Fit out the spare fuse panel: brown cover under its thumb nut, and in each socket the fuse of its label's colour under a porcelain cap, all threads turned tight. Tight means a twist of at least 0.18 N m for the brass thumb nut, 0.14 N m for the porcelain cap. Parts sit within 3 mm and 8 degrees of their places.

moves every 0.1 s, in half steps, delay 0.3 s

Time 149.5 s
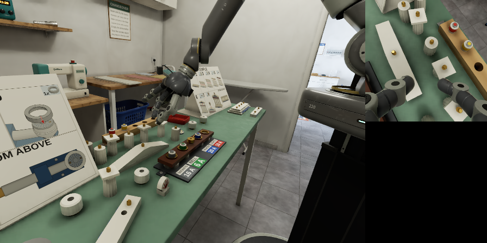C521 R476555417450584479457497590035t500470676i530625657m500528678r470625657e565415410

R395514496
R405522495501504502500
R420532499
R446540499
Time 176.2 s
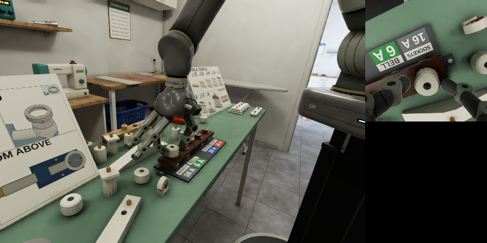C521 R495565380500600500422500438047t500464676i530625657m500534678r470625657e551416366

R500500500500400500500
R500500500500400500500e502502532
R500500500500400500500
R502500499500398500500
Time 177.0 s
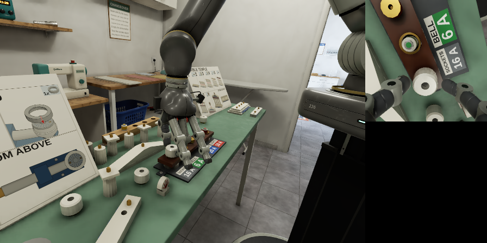C521 R495565380499600500555500416047t500464676i530625657m500534678r470625657e553415383

hold
Rt500504500m500496500
Rt500505500m500495500
Rt500505500
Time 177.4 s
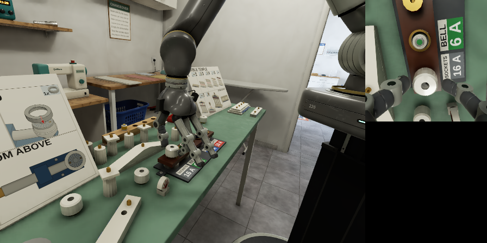C521 R495565380500600500574500433047t500464676i530625657m500534678r470625657e553416385

Rt500505500m500495500
Rt500499500m500496500
Rt500499500m500499500
Rt500509497i500497502m500488496r500497503
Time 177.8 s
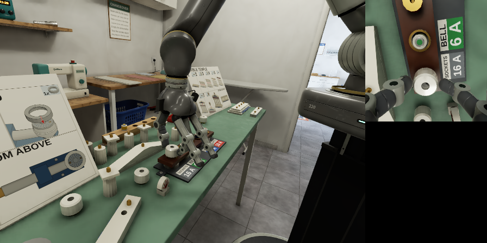C521 R495565380500600500574500432039t500468676i530625657m500530678r470625657e553416385

Rt500519494i500494505m500476491r500493506
Rt500525491i500493506m500467486r500493506
R500498500i500492506r500493506
Ri500492506r500492506
Rt500523492i500492506r500492506
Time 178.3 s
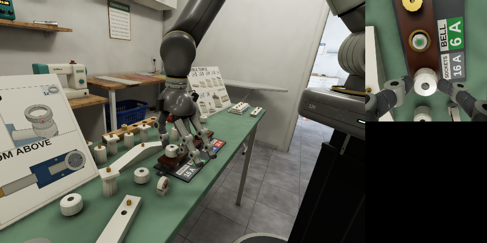C521 R495566380500600500574500432034t500469675i530621660m500527677r470621660e553416385

Ri500492505r500492506
Ri500492505r500492505
Ri500492505
Ri500492505r500497502
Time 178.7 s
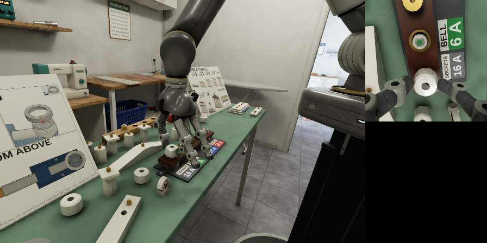C521 R495566380500600500574500432033t500470675i530612667m500527677r470612667e553416385

R502496499i500492505r500496502
hold
Rr500498501
Ri500499500r500497501
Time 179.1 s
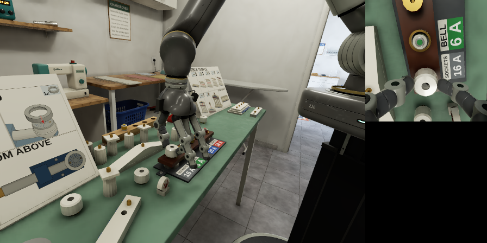C521 R495566380500600500574500432033t500470675i530602673m500527677r470606671e553416385

hold
Ri500511493r500511493
Ri500513492
Ri500513492r500513492
Ri500513491r500512491
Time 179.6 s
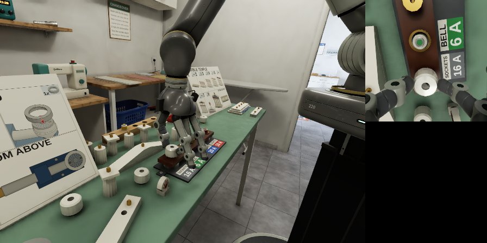C521 R495566380500600500574500432033t500470675i530598675m500526677r470600674e553416385

Ri500512491r500511491
Ri500511491r500510492
Ri500508494r500507494
hold
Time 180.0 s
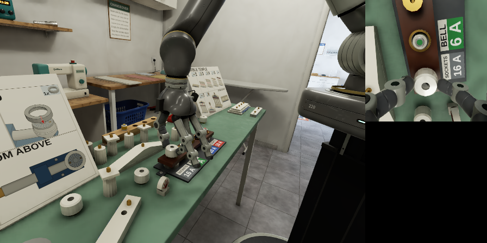C521 R495566380500600500574500432033t500470675i530612666m500526677r470615665e553416385

hold
hold
R502496499500544500500
R502496499500590500500
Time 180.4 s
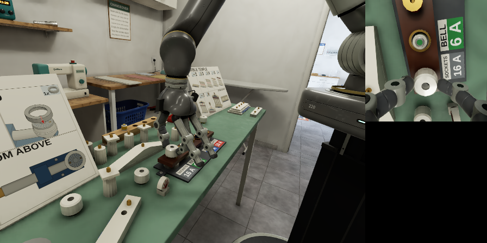C521 R495566380500600500574500432033t500470675i530624657m500526677r470626656e553416385

R502496499500608500500
R500496500500608500500
R501496502500608500500e498498456
R501496502500608500500
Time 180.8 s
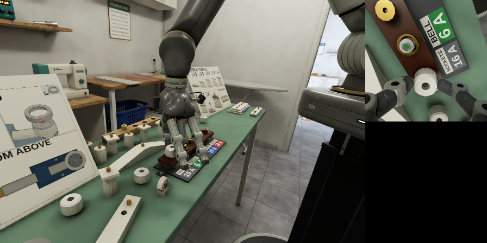C521 R495566380500600500548500412033t500470675i530624657m500527677r470626656e552416382

R501496502500606500500
R501496502500606500500
R501496502500606500500
R501496502501606502500
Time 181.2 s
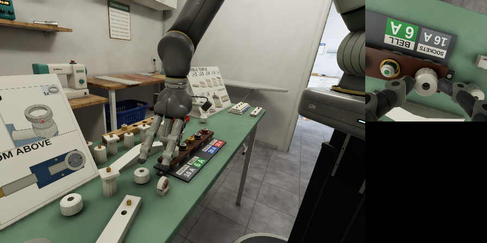C521 R495566380500600500458500409033t500470675i530624657m500527677r470626656e552416374

R501498502502606499500
R502498503502606499500e499508450
R502496503500604500500
R502496503500604500500
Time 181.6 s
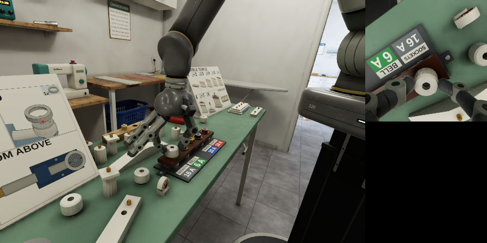C521 R495566380500600500409499460033t500471675i530624657m500527677r470626656e551416365

R504498502500606500500
R504498502502606499500e500516444
R504496502502606499500
R504498502500606500500
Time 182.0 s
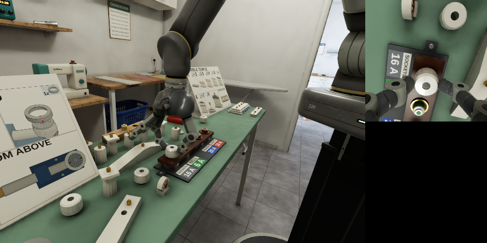C521 R495566380500600500412500548033t500471675i530624657m500527677r470626656e551418355

R505498504500606500500
R506496501499606498500
R506498501499606498500
R506498501500606500500e500536442
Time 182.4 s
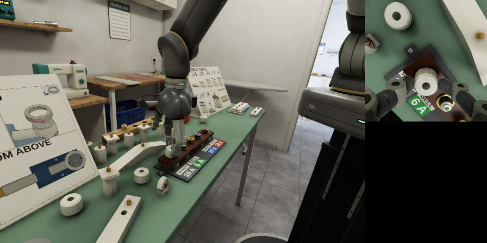C521 R495566380499600500476500597033t500471675i530624657m500527677r470626656e550423344

R506496501500604500500
R506498501500606500500
R506498501500606500500
R504496499499606498500
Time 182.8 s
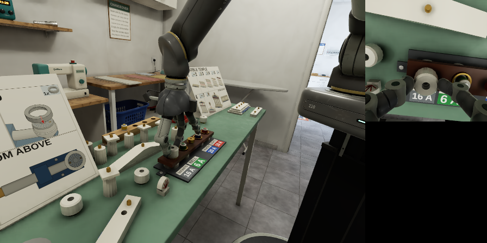C521 R495566380500600500554500584033t500470675i530624657m500527677r470626656e550429332

R504498499499606498500
R504498499500606500500
R504496499500606500500
R503498500500600500500
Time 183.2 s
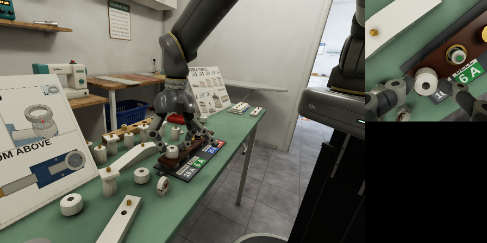C521 R495566380500600500596500528033t500470675i530624657m500527677r470626656e549439321

R503498500500576500500
R502496499500548500500
R502496499500524500500
hold
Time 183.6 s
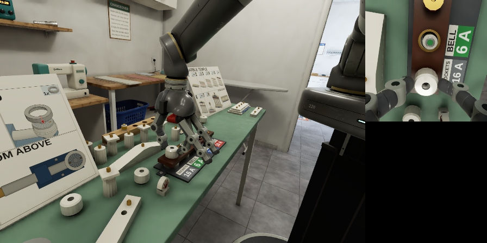C521 R495566380500600500583500445034t500470676i530624657m500527677r470626656e549450312

hold
Rt500517495i500502498m500475491
Rt500506499i500501499m500491498
Rt500499500i500499500m500501500
Rt500498500i500499501m500502500
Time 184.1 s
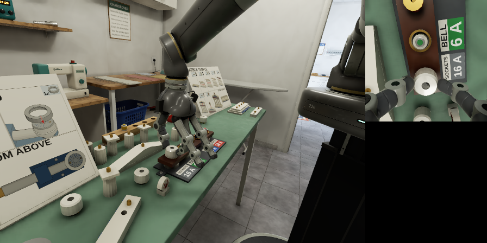C521 R495566380500600500574500433033t500470676i530624657m500527677r470626656e549453310

Rt500497500m500503500
R500496500t500497500m500504500
R500488500t500493499m500507500r500499500
R500480500498500501500t500495500r500499501
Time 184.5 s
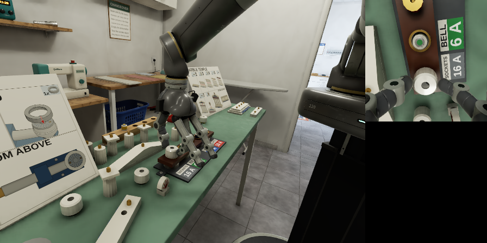C521 R495566380500600500574500433038t500467676i530624657m500529678r470626656e550453310

R498474497499498506500
R496476495501490512500
R498486494502452509500
R499494498505414504500
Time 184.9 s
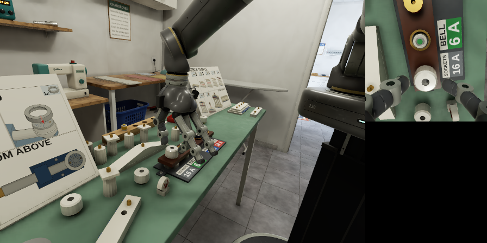C521 R495563380499600500574501433050t500462676i530624657m500535678r470625656e550451310

R498500501506398501500
R500500500506394501500
R500498500507392499500i500500499
R501498502507392499500e502458542
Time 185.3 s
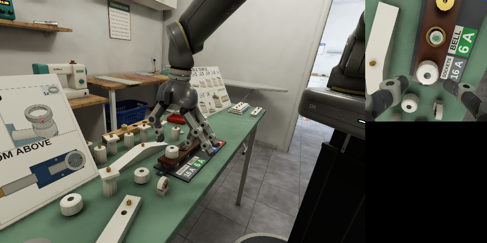C521 R495560379494600500593506463051t500462676i530624657m500536678r470625657e554443312

R500498500507394499500i500501499
R500500497506396501500
R500500500506394501500
R500498503507394499500
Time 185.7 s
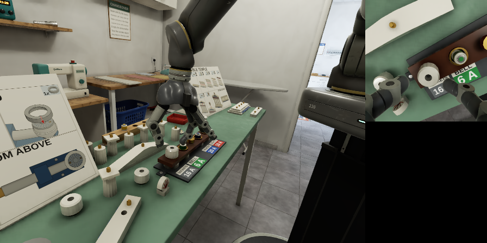C521 R495560379494600500585505552051t500462676i530624657m500536678r470625657e554433322

R500498500507394499500
R500500497506394501500
R500500500506394501500
R501498502507396499500
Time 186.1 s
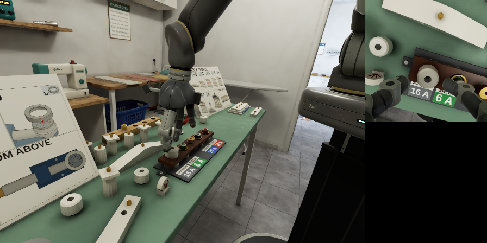C521 R495560379494600500520501598051t500462676i530625656m500536678r470625657e555424333

R500498500507394499500
R500500500507394499500
R500500500506394501500
R501500502506396501500
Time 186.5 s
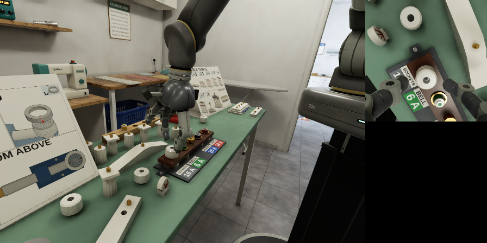C521 R495560379494600500442496581051t500462676i530625657m500536678r470625657e556417345

R501498502507396499500e503490536
R500500500507394499500
R499500498507394499500
R500500503507396499500
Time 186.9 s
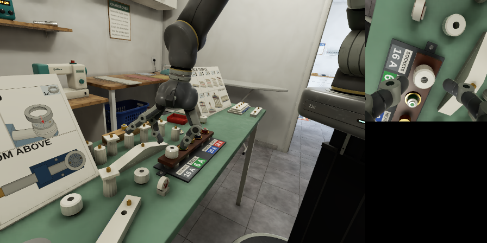C521 R495560379493600500403493522051t500462676i530625657m500536678r470625657e556414356

R501500502507394499500
R500498500507394499500
R499498498506394501500
R498500497506402501500
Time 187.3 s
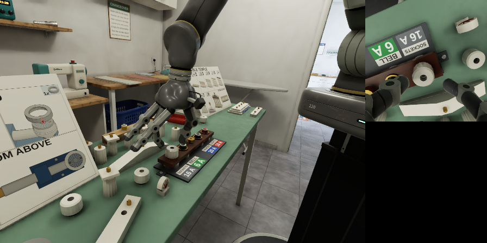C521 R495560380493600500424495436051t500462676i530625657m500536678r470625657e557412364

R487496487506438511500
R475490471502476522500
R464490457498492524500
R453494450499492521500
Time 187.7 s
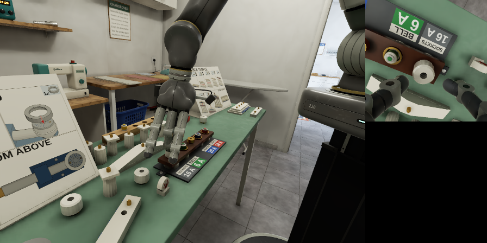C521 R494560379492600500489499401051t500462676i530625657m500536678r470625657e557411373

R448498447500488513500
R448500447501486504500e478518472
R454502454502484496500
R465504464502484493500
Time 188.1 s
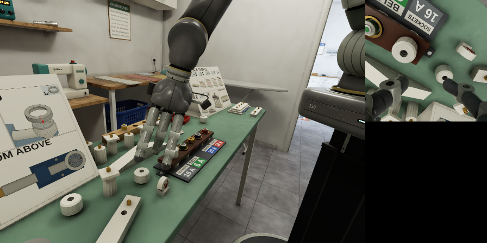C521 R486558371478597499498498400051t500462676i530625657m500536678r470625657e559410371

R481504482502490496500
R495500494
hold
hold
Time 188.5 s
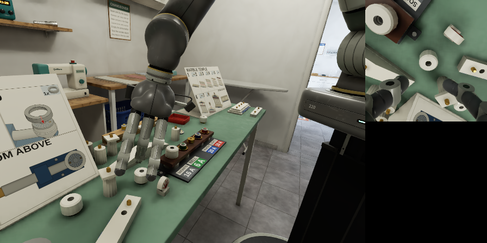C521 R475559360479598498511500401051t500462676i530625657m500536678r470625657e553415367

hold
hold
R498502501
hold
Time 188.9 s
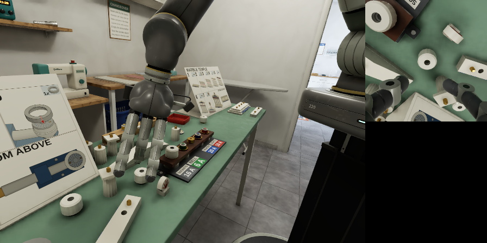C521 R475559360479598498511500401051t500462676i530625657m500536678r470625657e553415366

hold
hold
hold
R504522499
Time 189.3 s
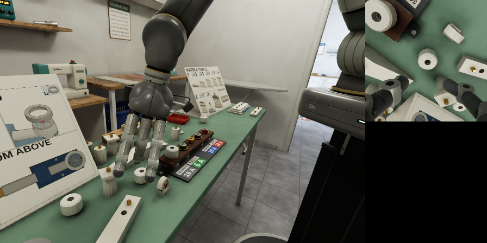C521 R475559360479598498511500401051t500462676i530625657m500536678r470625657e552415366

R509544498
R510550497
R509544498
R506536498
R503530500
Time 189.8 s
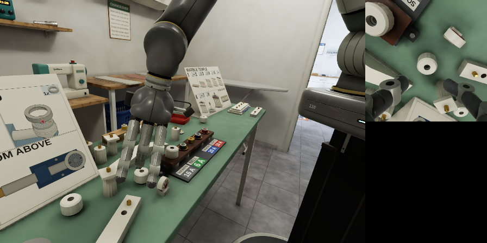C521 R476564360479598498511500401051t500462676i530625657m500536678r470625657e550417366

R500522500
R500518500
hold
hold
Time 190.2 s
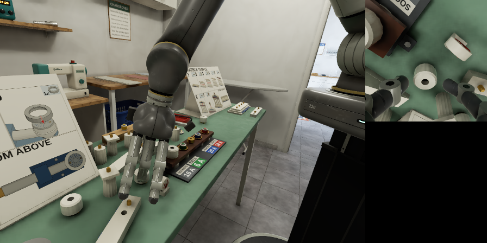C521 R477572360479598498511500401051t500462676i530625657m500536678r470625657e545422366

R501500502
hold
Rt500508500i500501499m500492501r500501498
Rm500488498
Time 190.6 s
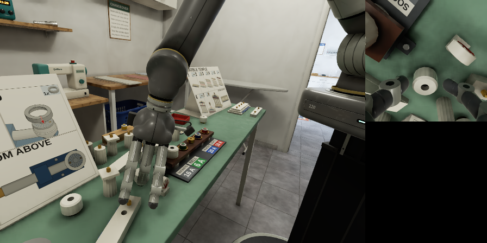C521 R477575360479598498511500401051t500462676i530625657m500536678r470625657e544423366

R500500500m500487497r500502498
Rm500487497
Rt500503499m500487496r500500501
Rt500505499m500487496r500499501
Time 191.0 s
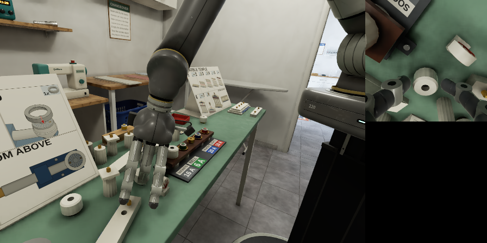C521 R477575360479598498511500401041t500466676i530626656m500530678r470625657e544423366

Rt500508498
Rt500511497r500501499
Rt500514496r500504496
Rt500516496
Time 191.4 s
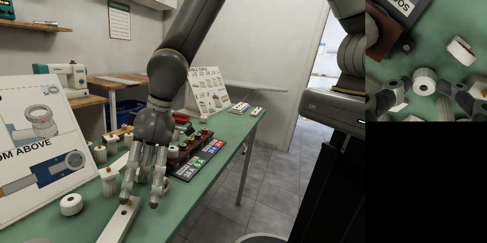C521 R477575360479598498511500401035t500466677i530626656m500525676r470627655e544423366

hold
hold
R500484500
R500470500500498503500
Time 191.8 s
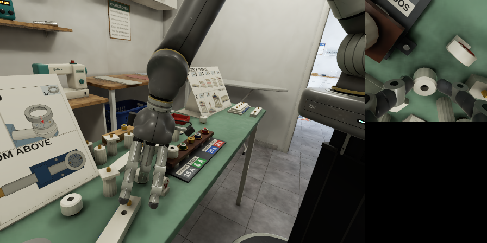C521 R477575360479598498511500401034t500469676i530626656m500526677r470625656e544423366

R501458502500490510500
R505456504501484514500
R504470502500488510500
hold
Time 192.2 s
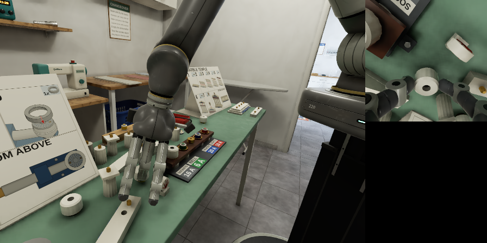C521 R477572360478598498512500401034t500471676i530626656m500528677r470625656e546421366

hold
R497500500500500500500
hold
hold
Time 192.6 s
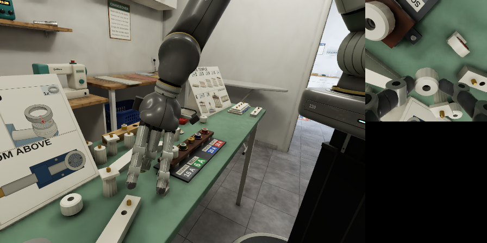C521 R478565360472596496520502402034t500471676i530626656m500528677r470625656e551416369

hold
hold
R506468508502488509500
R514440517505476516500
R525432529509472515500
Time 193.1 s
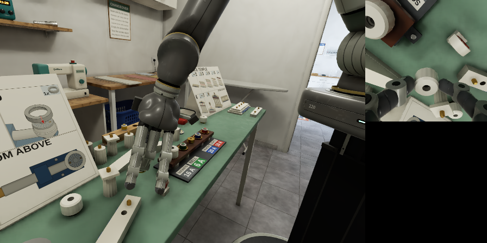C521 R477565360472596496520502402034t500471676i530626656m500528677r470625656e551416369

R532444538510472510500
R536458546512470506500
R540468555514470502500
R544478560512472496500e542482541
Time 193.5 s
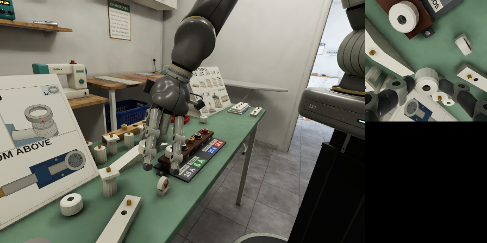C521 R481554365463593495536509407034t500471676i530626656m500528677r470626656e560409373

R545490561509474488500e530490548
R541504559505476484500
R537512557501480482500
R532522548495482481500
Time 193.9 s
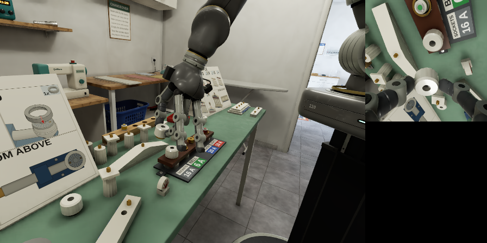C521 R491547377465594496556517419034t500471676i530626656m500528677r470626656e572403382

R524534534490482480500
R513534523489486483500
R504520512493494491500
R501506502496498495500
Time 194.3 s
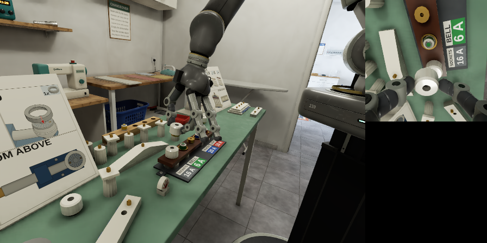C521 R499551388479597490570508429034t500471676i530626656m500529677r470626656e574404395

hold
hold
hold
hold
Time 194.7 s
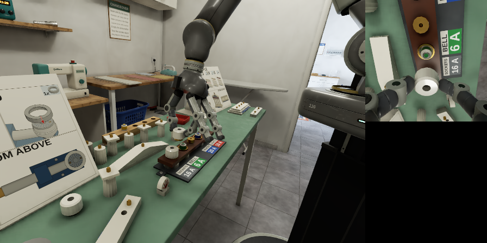C521 R500555390486598484574500432034t500471676i530626656m500529677r470626656e570409403

hold
R502500499
hold
hold
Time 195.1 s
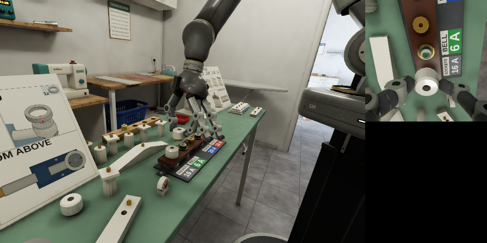C521 R500555390486598484573500432034t500471676i530626656m500529677r470626656e570409403

hold
R514512522
R526524540e510510535
R522526531e503512533
R509520511e495510516
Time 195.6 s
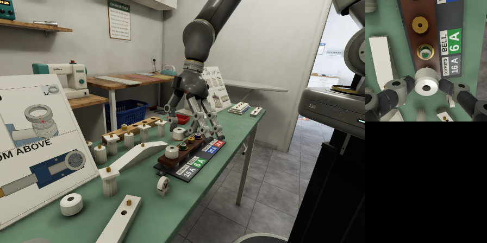C521 R500555390486598484573500432034t500471676i530626656m500529677r470626656e570409403

R500516500
R499514498
R500514500
R500514500
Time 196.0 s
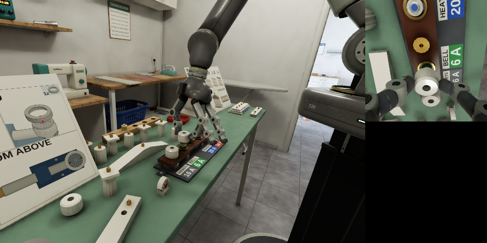C521 R504560395486598484573500432034t500471676i530626656m500529677r470626656e571411409

R500514500
R500514500
hold
R500502500
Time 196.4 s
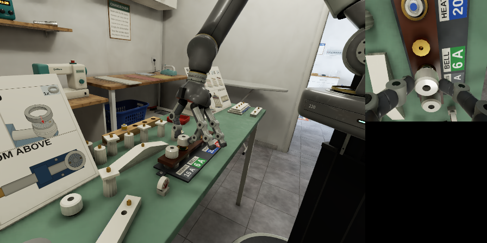C521 R504564395486598484573500432034t500471676i530626656m500529677r470626656e568413410

hold
hold
R503500500501540502500
R503500498501578502500
